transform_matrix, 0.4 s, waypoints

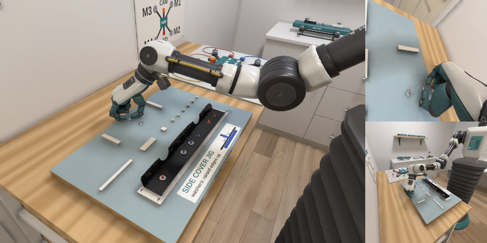R 635 -253 23, 4 -7 -100, 85 53 0, 5, tips 18 33 106, 18 62 108, 7 44 75, -10 40 66, -21 39 60. Base. Camera 364 276 459, 15 -78 -61, -97 -22 4
matrix: -0.525 0.850 0.039 0.635 0.847 0.527 -0.068 -0.253 -0.079 -0.003 -0.997 0.023; gripper: 0.005; thumb: 0.018 0.033 0.106; index: 0.018 0.062 0.108; middle: 0.007 0.044 0.075; ring: -0.010 0.040 0.066; little: -0.021 0.039 0.060
base: 0.000 0.000 0.000

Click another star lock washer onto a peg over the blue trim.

matrix: -0.526 0.850 0.043 0.635 0.847 0.527 -0.071 -0.253 -0.083 -0.001 -0.997 0.021; gripper: 0.000; thumb: 0.018 0.037 0.106; index: 0.018 0.057 0.108; middle: 0.006 0.043 0.074
